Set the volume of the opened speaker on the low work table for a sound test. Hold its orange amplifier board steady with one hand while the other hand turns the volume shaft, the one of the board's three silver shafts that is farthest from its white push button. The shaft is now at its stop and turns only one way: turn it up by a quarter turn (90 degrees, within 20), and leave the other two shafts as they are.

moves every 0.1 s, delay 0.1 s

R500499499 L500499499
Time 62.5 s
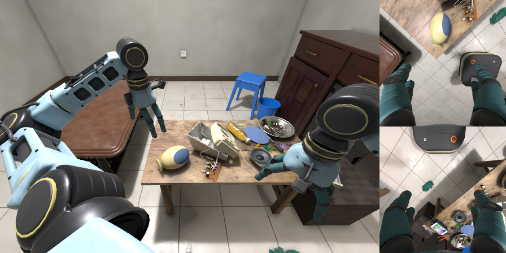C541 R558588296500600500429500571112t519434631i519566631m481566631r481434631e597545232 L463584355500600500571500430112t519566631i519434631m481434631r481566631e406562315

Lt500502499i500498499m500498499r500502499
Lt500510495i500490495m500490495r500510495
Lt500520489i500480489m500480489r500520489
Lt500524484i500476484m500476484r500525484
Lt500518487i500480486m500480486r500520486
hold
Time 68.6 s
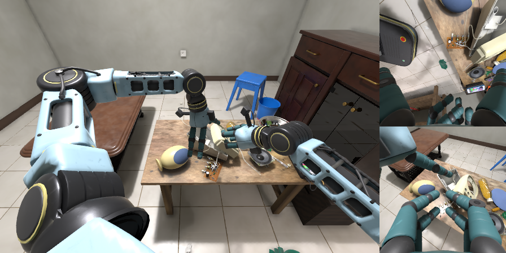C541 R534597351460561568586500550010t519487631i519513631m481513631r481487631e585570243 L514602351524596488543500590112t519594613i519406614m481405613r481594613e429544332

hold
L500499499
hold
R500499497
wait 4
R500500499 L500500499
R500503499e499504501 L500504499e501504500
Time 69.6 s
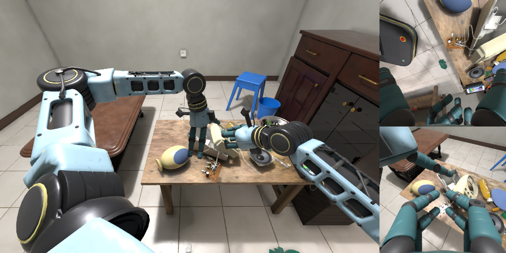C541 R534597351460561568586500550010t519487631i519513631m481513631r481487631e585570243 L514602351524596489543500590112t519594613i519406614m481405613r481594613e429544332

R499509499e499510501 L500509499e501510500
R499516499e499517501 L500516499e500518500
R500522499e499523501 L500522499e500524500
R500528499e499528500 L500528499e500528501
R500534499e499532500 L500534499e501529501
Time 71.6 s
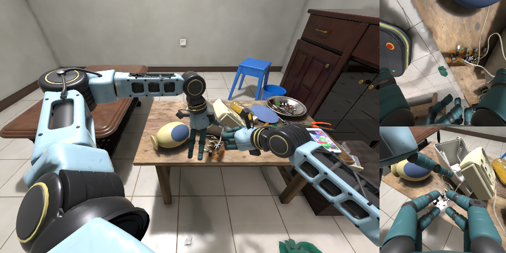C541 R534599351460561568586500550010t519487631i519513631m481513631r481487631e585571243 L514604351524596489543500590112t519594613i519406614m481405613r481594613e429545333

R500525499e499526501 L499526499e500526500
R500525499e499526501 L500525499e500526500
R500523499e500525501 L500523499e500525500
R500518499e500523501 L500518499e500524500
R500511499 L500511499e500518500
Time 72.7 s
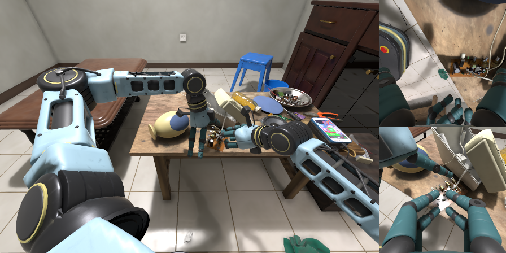C541 R534597351460561568586500550010t519487631i519513631m481513631r481487631e585570243 L514602351524596489543500590112t519594613i519406614m481405613r481594613e429544333

R496510509 L502504501
R494515514 L503506502
R494519516 L504508503500500499500e506495502
R494522516 L504510504e507493502
R495522513 L505510505e509494503
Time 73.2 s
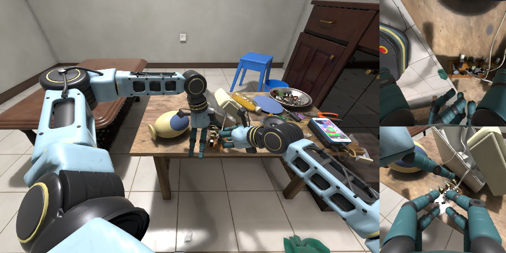C541 R532602356460562568586500551010t519487631i519513631m481513631r481487631e579572247 L515605352525596488543500590112t519594613i519406614m481405613r481594613e430543333

R496521509 L505511505500500500500
R498517505 L505511505
R499512503 L505511504
R500509501 L505509504e510494503
R499508500 L504508503e508493502
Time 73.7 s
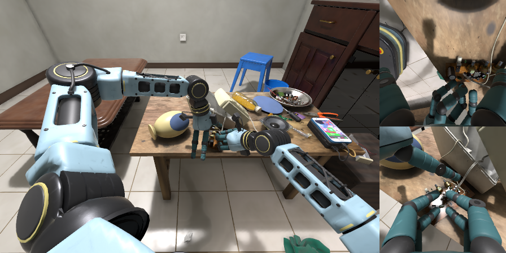C541 R531609359460561568586500550010t519487631i519513631m481513631r481487631e575575248 L517609354525596488543500590112t519594613i519406614m481405613r481594613e433542334

R500508499 L503505503
R500508499 L502503502
R500509499
Rr500499500
hold
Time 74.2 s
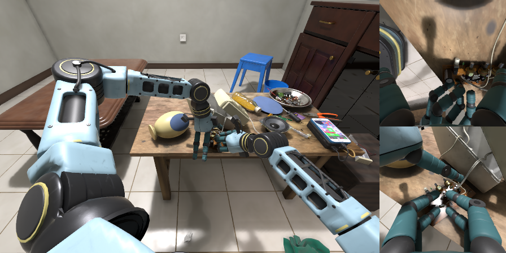C540 R531611360460561569586500550010t519487631i519513631m481513631r481487631e574576249 L519611356525596488543500590112t519594613i519406614m481405613r481594613e436540336

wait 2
Rr500499501
L500501500
L500501501
Rm500501501r500498501
Rr500498502
hold
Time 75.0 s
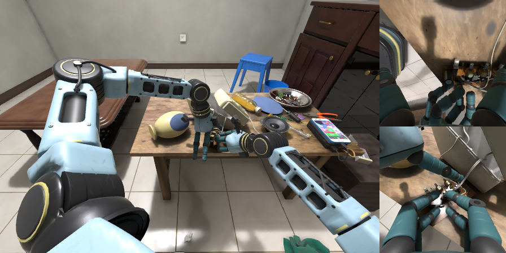C540 R531611360460561569586500550010t519487631i519513631m481514631r481488631e574576249 L519612356525596488543500590112t519594613i519406614m481405613r481594613e436541336

hold
L502501502
Rm500500501 L504502505
Rr500497502 L505503509
L506504511
Rr500496502 L506506510
L505507509e510496502
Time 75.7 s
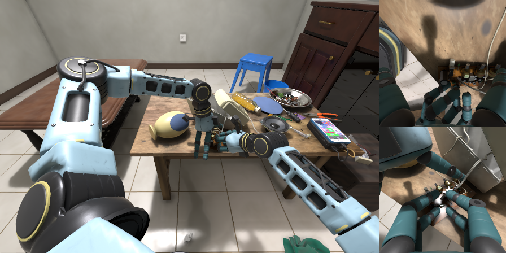C540 R531611360460561569586500550010t519487631i519513631m481513631r481488631e574576249 L520613359525596488543500590112t519594613i519406614m481405613r481594613e438540337

L503507507500499500500e509494501
Rr500496501 L502507505e508495501
L501506502e504496500
L500505499
Rr500496502 L498505497
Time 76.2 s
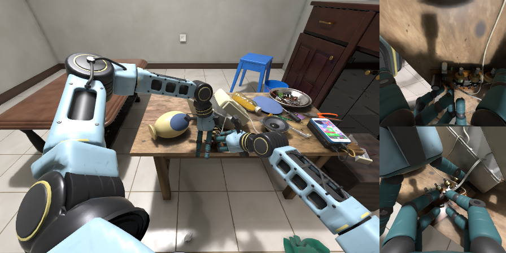C540 R531611360460561569586500550010t519487631i519513631m481513631r481487631e574576249 L521616361525596488543500590112t518594613i519406614m481405613r481594613e442538337

L497504495
Rm500501501r500496502 L497503495
L498502494499500500500
Rr500495502 L498501495
L498500495
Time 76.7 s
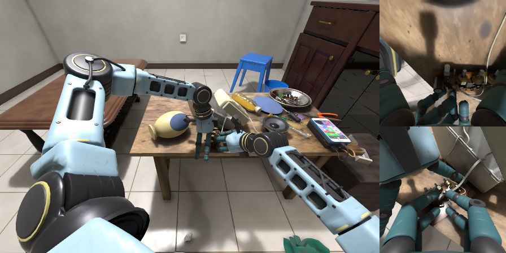C540 R531611360460561569586500550010t519487631i519513631m481513631r481487631e574576249 L521616360525596489543499590112t518597610i519406614m481405613r481594613e441538337

L498500496
L498500495
L498501495
Rm500502501
L498502496
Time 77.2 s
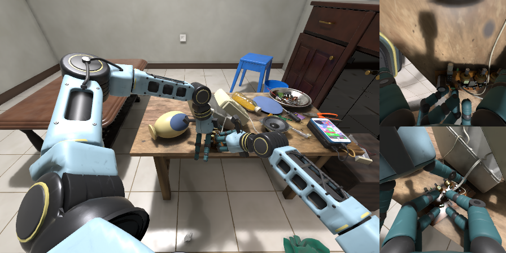C540 R531611360460561569586500550010t519487631i519513631m481513631r481487631e574576249 L520616359526596489543499590112t518597610i519406614m481405613r481594613e439538337

L498502496
Rr500494502 L499500497
L499498499
L500495500
L500493499
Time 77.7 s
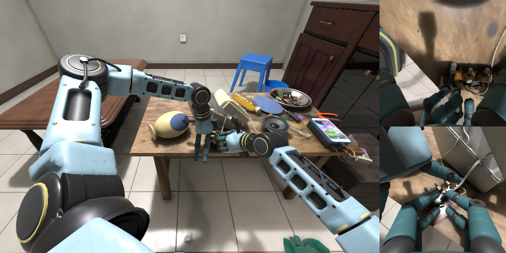C540 R531611360460561569586500550010t519487631i519513631m481513631r481487631e574576249 L520615358526596489543499590112t518597611i519406614m481405613r481594613e439538336

L499492498
L499492496
L498493495
L498494495
hold
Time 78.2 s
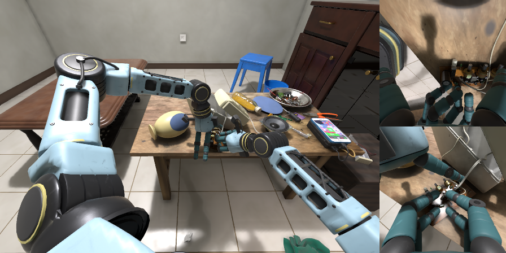C540 R531611360460561569586500550010t519487631i519513631m481513631r481487631e574576249 L519612357525596488543500590112t518594613i519406614m481405613r481594613e438538336

L499498498
Rr500493502
Rm500503501
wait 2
R501502497t500488500i500512500m500516501r500480501 L500497499
R502494495t500479500i500521500m500529500r500467500 L499494498
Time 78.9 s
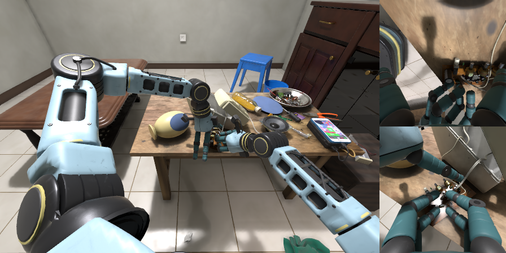C540 R531611360460561569586500550010t519487631i519513631m481513631r481487631e574576249 L519611356525596488543500590112t518594613i519406614m481405613r481594613e437538335

R505485491499500499500m500532500r500464499 L498486495
R506477488m500525498r500471497 L497479493
R510473483m500504499r500496499 L496472491
R511475480m500494500r500509501e524490488 L495470490
R513479477m500491501r500513502 L495469489
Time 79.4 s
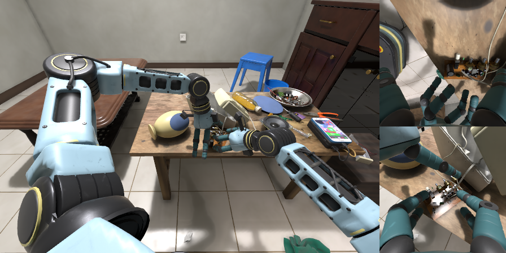C541 R533604355461562568587499550052t519466631i519534631m481542630r481454630e581573245 L518604353525596488543500590112t518594613i519406614m481405613r481594613e433537333

R513483476499500500500 L495469489
R512487478r500505500 L496471489
R511491481 L497474491
R508494486 L497480493
R505496490 L498486495
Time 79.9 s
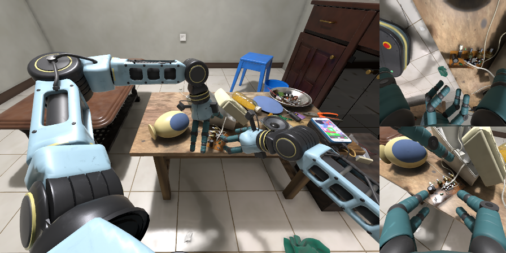C541 R537598348461562568587499550052t519466631i519534631m481534631r481465631e588571240 L516594350526596488543500590112t518594613i519406614m481405613r481594613e430536331

hold
hold
hold
hold
hold
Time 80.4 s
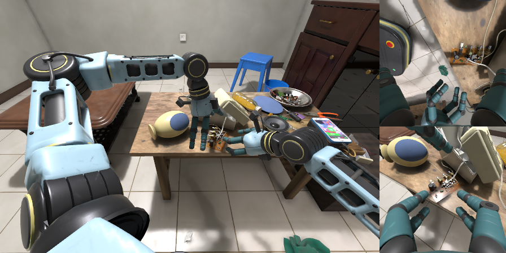C541 R539598345461562568587500550052t519466631i519534631m481534631r481465631e590571238 L516590349525596488543500590112t518594613i519406614m481405613r481594613e429536331

hold
hold
hold
hold
hold
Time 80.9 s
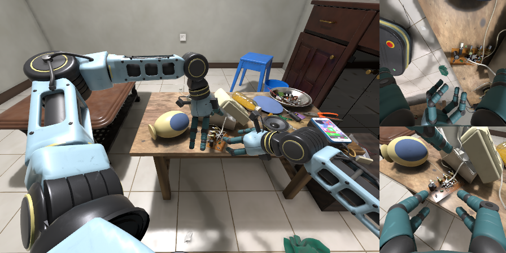C541 R539598345461562568587500550052t519466631i519534631m481534631r481465631e590571238 L516590349525596488543500590112t518594613i519406614m481405613r481594613e429536331

done
